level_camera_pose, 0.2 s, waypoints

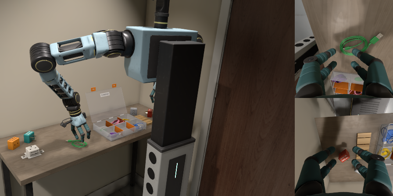R 118 568 1602, 0 100 0, -74 0 -67, 40, tips 19 -28 131, 19 28 131, -19 28 131, -19 -28 131. L -290 652 1186, 23 97 7, -70 12 70, 37, tips 19 27 131, 19 -26 131, -19 -26 131, -19 26 131. Base. Camera 1465, 3 33 95, 100 -8 0
R530642650500600500426500433040t500500500i500500500m500500500r500500500 L427663547523597507430512570037t500500500i500500500m500500500r500500500 B500500500

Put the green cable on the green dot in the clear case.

R530642651500600500426500433040 L428668545526596508430513570037
